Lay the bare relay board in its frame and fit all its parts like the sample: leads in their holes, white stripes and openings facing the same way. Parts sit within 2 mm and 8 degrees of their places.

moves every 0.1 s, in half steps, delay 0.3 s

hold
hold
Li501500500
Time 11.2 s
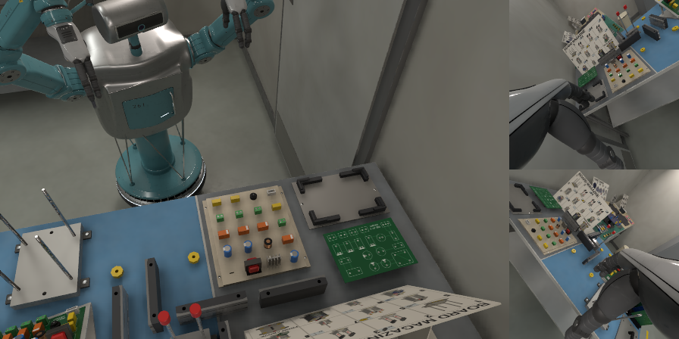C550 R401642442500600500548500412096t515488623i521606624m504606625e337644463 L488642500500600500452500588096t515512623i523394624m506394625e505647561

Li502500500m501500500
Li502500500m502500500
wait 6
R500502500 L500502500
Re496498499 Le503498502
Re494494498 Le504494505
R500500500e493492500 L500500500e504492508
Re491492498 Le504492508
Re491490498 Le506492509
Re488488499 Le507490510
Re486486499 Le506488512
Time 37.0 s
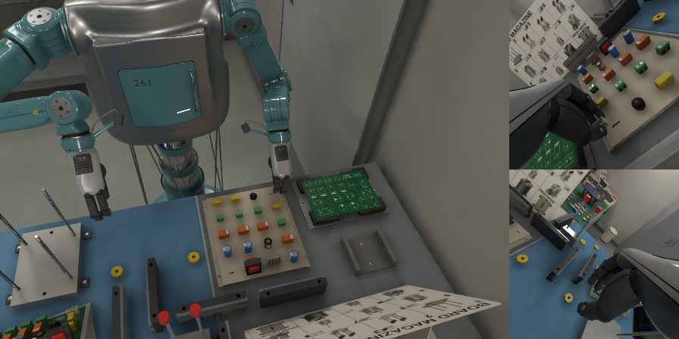C550 R419674374500600500524500403034t515523624i521571625m504571625e340634399 L523712419500600500476500597007t515465624i524442625m507442625e523690510

L603490526
L603492526
L603496526500500497500
L604498524
L604502524
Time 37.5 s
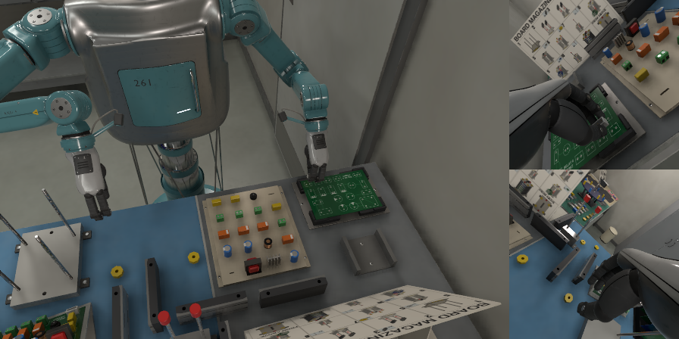C550 R419674374500600500524500403034t515523624i521571625m504571625e340634399 L547709425499600500476500597007t515465624i524442625m507442625e532683516

L601506525e523482499
L587514524
L569518518
L539522511
L515522503
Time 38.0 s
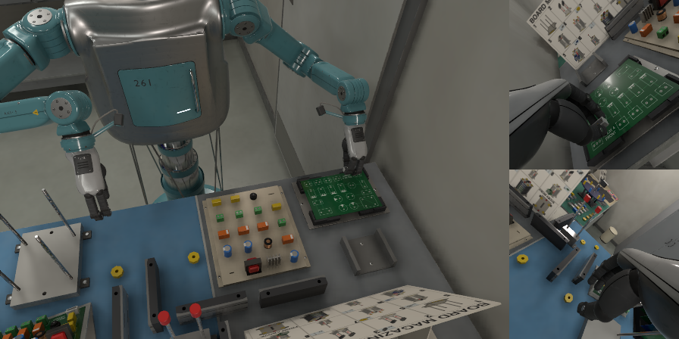C550 R419674374500600500524500403034t515523624i521571625m504571625e340635399 L576710433500600500476500597007t515465624i524442625m507442625e541676519

L503516500
hold
hold
hold
L499504502
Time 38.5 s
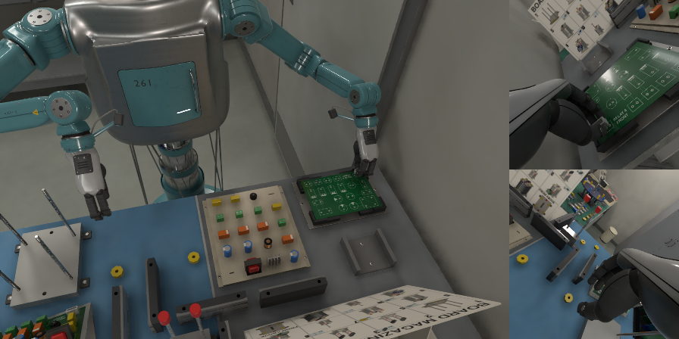C550 R419674374500600500524500403034t515523624i521571625m504571625e340635399 L581714434500600500476500597007t515465624i524442625m507442625e541675519

L499510502
L497514500
L497514500
L500510500
hold
hold
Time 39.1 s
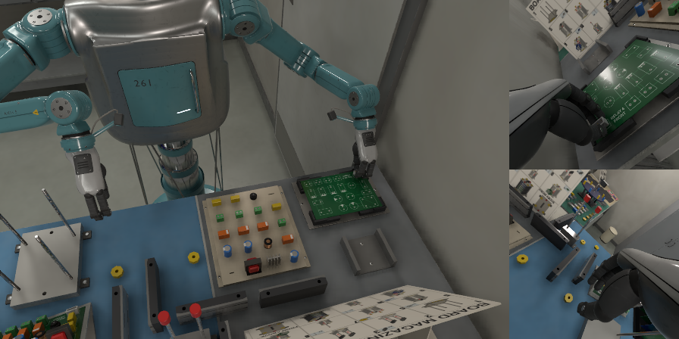C550 R419674374500600500524500403034t515523624i521571625m504571625e340635399 L581716434500600500476500597007t515465624i524442625m507442625e540676519

hold
Lt501494498i499503499m500503499
L500500500t500499500i500500501m500501500
Lt500501500i500499500m500499500
Lt500501500i500498500m500498500
Lt500502499i500497499m500498499
L500500500t500503500i500497500m500497500
L500498500t500507500i500495500m500494500
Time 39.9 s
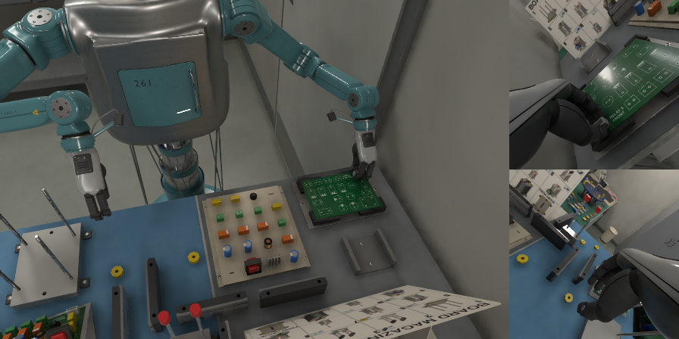C550 R419674374500600500524500403034t515523624i521571625m504571625e340635399 L581717434501600500476500597010t515466624i524441626m507441626e540676519

L500492500t500508501
L496480499t500508501
L487472498t500507501
L462472492t500501500m499500500
L433478483t500498500
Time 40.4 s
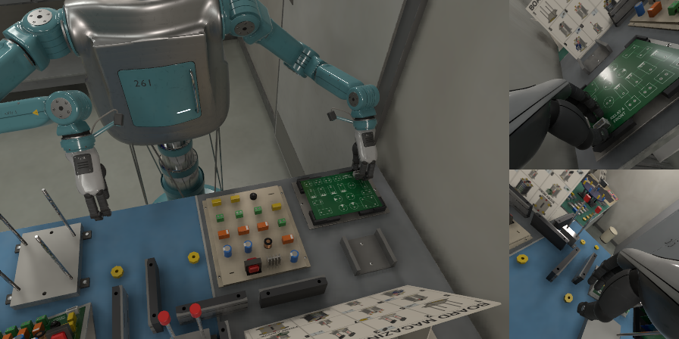C550 R419674374500600500524500403034t515523624i521571625m504571625e340635399 L581715434501600500476500597021t515471624i524436626m507435626e540676519

L409484478t500497500
L397486474
L391490472
L391494472i499500500
L391496472e469532475
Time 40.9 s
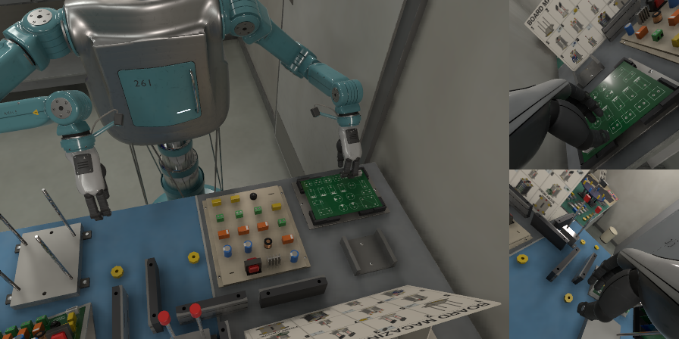C550 R419674374500600500524500403034t515523624i521571625m504571625e340635399 L562709430501600500476500597023t515473625i524435626m506434626e537678520

L391496472
L391498472
L391500472
L391502472
L390504474
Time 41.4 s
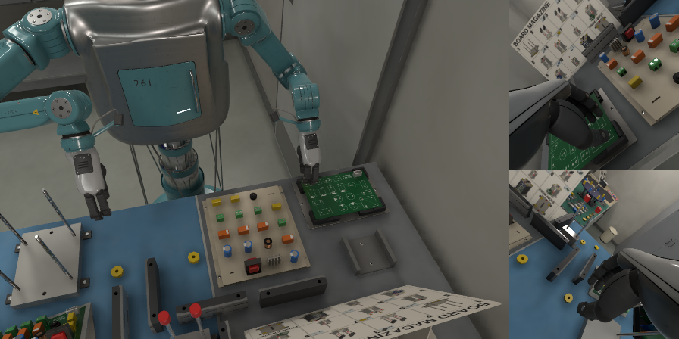C550 R419674374500600500524500403034t515523624i521571625m504571625e340634399 L534708422501600500476500597023t515472625i523435626m506434626e529686513

L390506474
L391506472
L396510473
L403518476
L430532484
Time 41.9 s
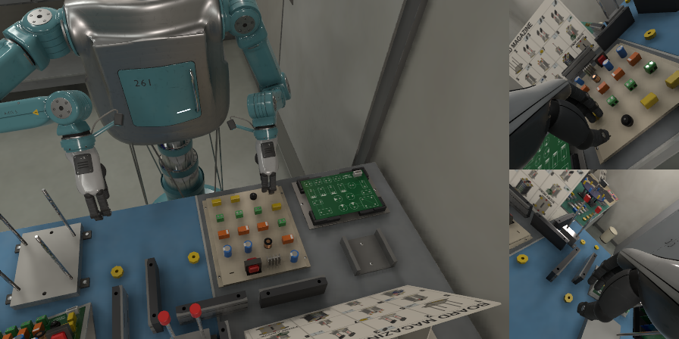C550 R419674374500600500524500403034t515523624i521571625m504571625e340634399 L505709415501600500476500597023t515472625i523435626m506434626e516695500

L462542492
L487538498
L497526500
L502514501
hold
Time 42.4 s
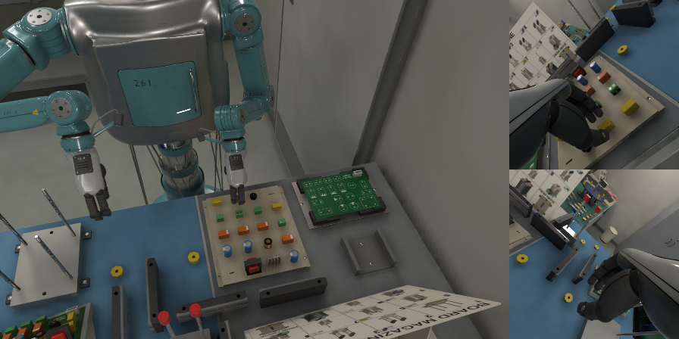C550 R419674374500600500524500403034t515523624i521571625m504571625e340634399 L489717411501600500476500597023t515472625i523435626m506434626e506698497

hold
L500500500
Lt500496500i500503500m500503500
Lt500494500i500506500m500506500
Lt500494500
Lt500494500i500506500m500506500
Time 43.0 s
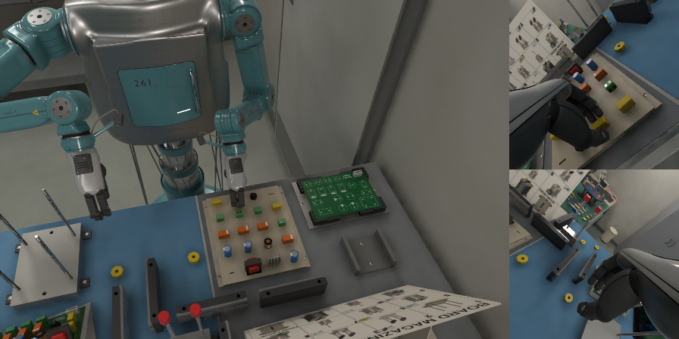C550 R419674374500600500524500403034t515523624i521571625m504571625e340634399 L489719411501600500476500597022t515472625i523435626m506434626e506698498

Lt500495500i500506500m500506500
Lt500499500i500504500m500506500
L500498500t500495498i500502498m500502498
L500492500502500501500t501489496i499503498m500502497
L503482500t501485495i499505498m500504497
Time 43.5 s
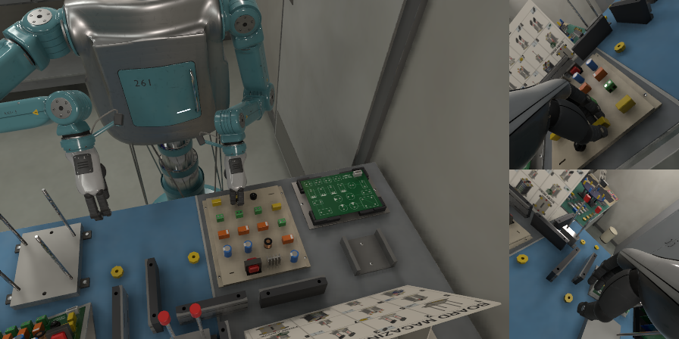C550 R419674374500600500524500403034t515523624i521571625m504571625e340634399 L489719411500600500476500597009t515467625i524443626m506443627e506698498

L518470499
L541464498i499507498
L571466495t501489496
L594474494
L606480494
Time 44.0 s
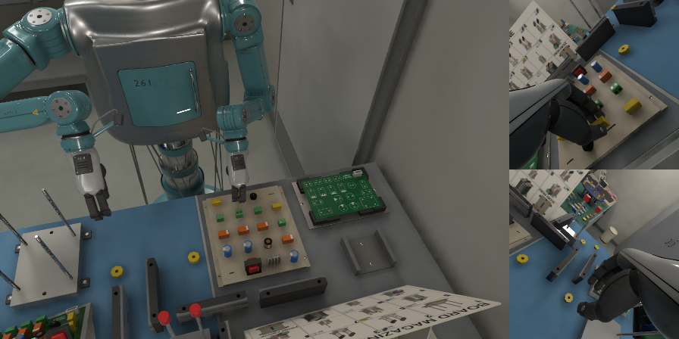C550 R419674374500600500524500403034t515523624i521571625m504571625e340634399 L493713411500600500476500597008t515464624i524442626m507442625e509697496

L611484494
L611490494
L611496494
L612500493
L609504493
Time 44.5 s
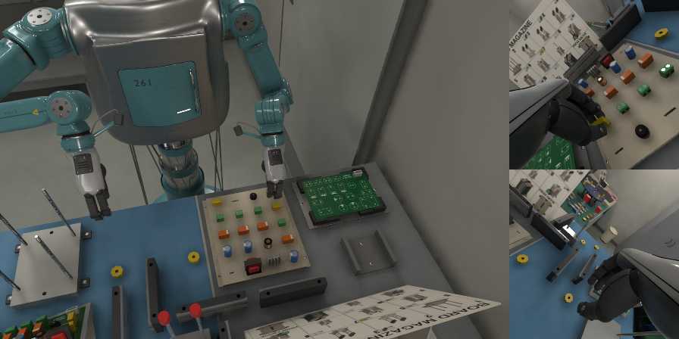C550 R419674374500600500524500403034t515523624i521571625m504571625e340634399 L520708409500600500476499597007t515465624i524443626m507442625e524692497

L594510494
L574518497
L543524499
L517526500
L503516500498500499500
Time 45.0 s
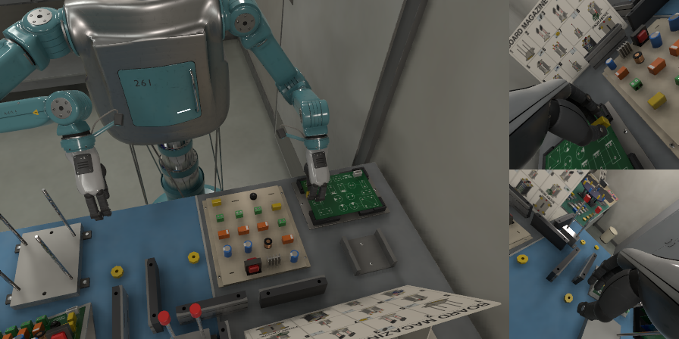C550 R419674374500600500524500403034t515523624i521571625m504571625e340634399 L546710408500600500476499597007t515465624i524443626m507442625e534686498

L500506500
hold
hold
L500504500500494500500t502488497
L500508500500490500500
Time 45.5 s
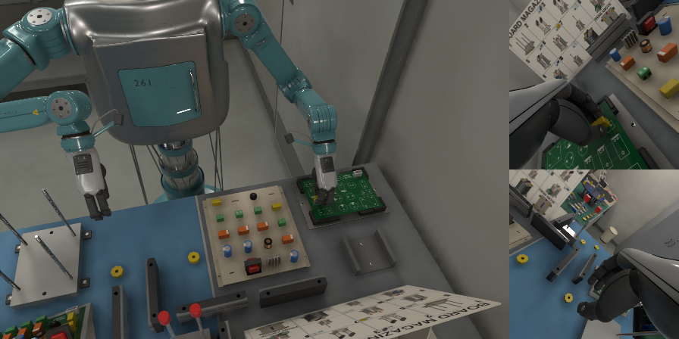C550 R419674374500600500524500403034t515523624i521571625m504571625e340634399 L548713408500600500476500597007t515465624i524443626m507442625e534686500

L497512500500492500500
L499514502
L500510500
hold
hold
